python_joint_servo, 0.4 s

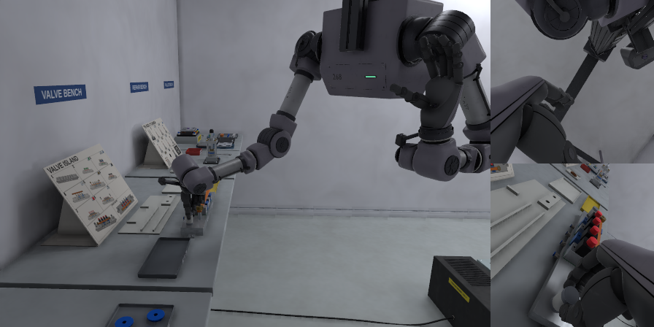R joints 21 1 56 -29 -100 127, 447 -376 72, 1 0 -100, -60 -80 -1, 16, tips 14 30 124, 22 63 125, 5 61 125, -12 42 56, -28 39 51. L joints -40 11 137 7 69 5, 244 278 573, 76 -17 62, 61 -13 -78, 96, tips 15 12 123, 26 -105 124, 5 -106 125, -16 -106 122, -40 -102 103. Torso joints 668. Base. Camera 916 700 545, -53 -81 -24, -84 55 1
right.servo_j([0.375, 0.012, 0.986, -0.502, -1.747, 2.221])
right.gripper.move(0.016)
right.move_thumb(0.014, 0.030, 0.124)
right.move_index(0.022, 0.063, 0.125)
right.move_middle(0.005, 0.061, 0.125)
right.move_ring(-0.012, 0.042, 0.056)
right.move_little(-0.028, 0.039, 0.051)
left.servo_j([-0.701, 0.198, 2.399, 0.128, 1.201, 0.080])
left.gripper.move(0.096)
left.move_thumb(0.015, 0.012, 0.123)
left.move_index(0.026, -0.105, 0.124)
left.move_middle(0.005, -0.106, 0.125)
left.move_ring(-0.016, -0.106, 0.122)
left.move_little(-0.040, -0.102, 0.103)
torso.move(0.668)
base.move(0.000, 0.000, 0.000)

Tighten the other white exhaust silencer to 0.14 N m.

right.servo_j([0.617, 0.092, 0.650, -0.102, -1.889, 2.854])
right.gripper.move(0.002)
right.move_thumb(0.017, 0.044, 0.120)
right.move_index(0.021, 0.056, 0.123)
right.move_middle(0.005, 0.056, 0.123)
right.move_little(-0.027, 0.039, 0.052)
left.servo_j([-0.699, 0.196, 2.399, 0.127, 1.200, 0.082])
